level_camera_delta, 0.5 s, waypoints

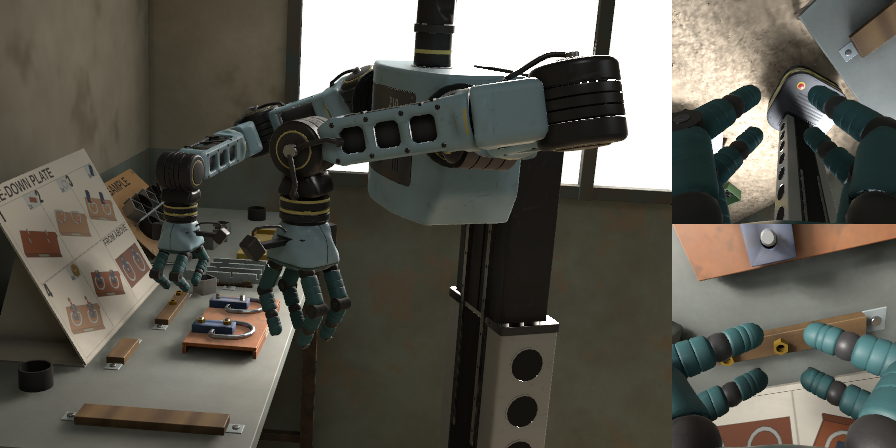R -258 505 1485, 1 100 0, -28 0 -96, 24, tips 19 -20 109, 19 20 110, -19 20 109, -19 -19 109. L -26 375 987, 1 100 -1, -70 1 72, 33, tips 19 25 131, 19 -25 131, -19 -25 131, -19 25 131. Base. Camera 546, 1 24 97, 100 -4 0

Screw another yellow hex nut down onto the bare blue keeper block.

R502532502500500500499t500500500i500500500m500499500r500501500 L500500500500500500501t500500500i500500500m500499500r500500500 B500500500
